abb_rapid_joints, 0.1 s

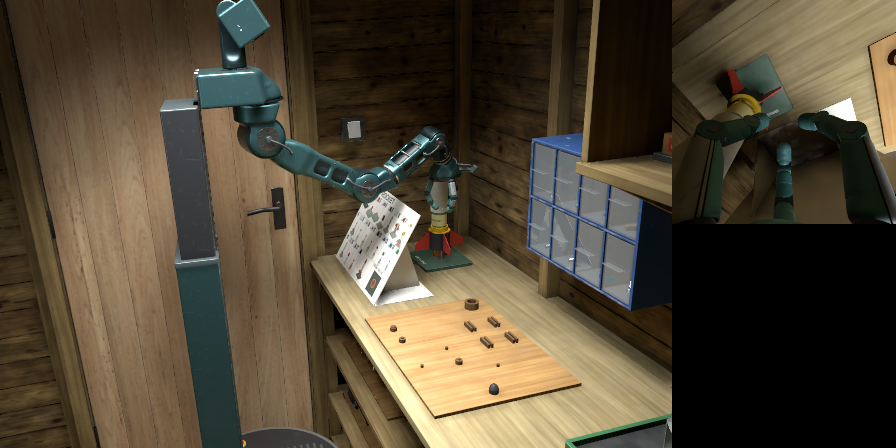R joints -14 52 69 15 -83 160, 655 178 1027, 1 2 -100, -79 -61 -2, 39, tips 0 -29 152, 24 14 151, -23 14 152. Torso joints 700. Base. Camera -28 -1613 1627, 17 93 -32, 98 -20 -5
MoveAbsJ [-14.3,51.9,69.0,15.4,-82.6,160.2], vmax, fine, tool0;
g_MoveTo 39.2;
Set_thumb [0.0,-28.8,151.8];
Set_index [24.0,13.9,151.5];
Set_middle [-23.5,13.6,151.7];
Set_torso [700.5];
Set_base [0.0,0.0,0.0];

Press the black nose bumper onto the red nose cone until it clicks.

MoveAbsJ [-14.3,48.3,64.2,15.4,-75.3,158.0], vmax, fine, tool0;
g_MoveTo 46.0;
Set_thumb [0.0,-31.0,152.7];
Set_index [27.1,15.6,152.7];
Set_middle [-27.3,16.2,152.9];
